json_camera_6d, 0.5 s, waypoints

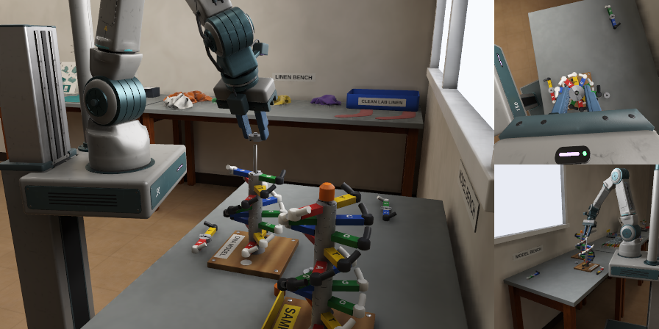R 17 -66 909, 22 73 65, 89 12 -43, 29. Base. Camera 1253, -1 -96 -28
{"arm": {"position": [0.017, -0.066, 0.909], "rotation": [0.393, -0.671, 0.628, 0.893, 0.117, -0.434], "gripper": 0.029}, "base": [0.000, 0.000, 0.000]}

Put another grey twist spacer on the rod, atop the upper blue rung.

{"arm": {"position": [0.017, -0.046, 0.915], "rotation": [0.393, -0.671, 0.628, 0.893, 0.117, -0.434], "gripper": 0.000}, "base": [0.000, 0.000, 0.000]}
